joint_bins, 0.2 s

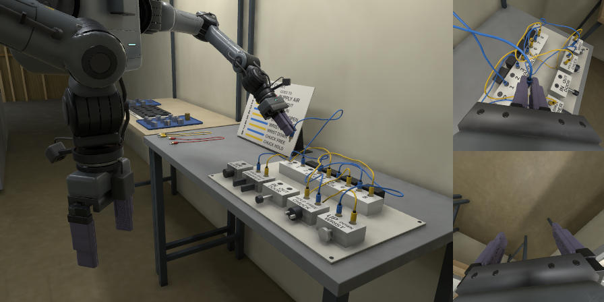R joints -34 97 8 136 -67 -14 136, 261 -383 157, 0 0 -100, 0 100 0, 94. L joints 85 78 -115 119 -16 -18 -94, 504 307 184, 63 -31 -71, -45 -89 0, 11. Torso joints 574. Base. Camera 549 -805 456, -21 93 -30, 97 23 1

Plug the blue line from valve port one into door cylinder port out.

128 128 128 128 128 128 128 255 111 107 128 139 159 84 134 0 128 128 128 128
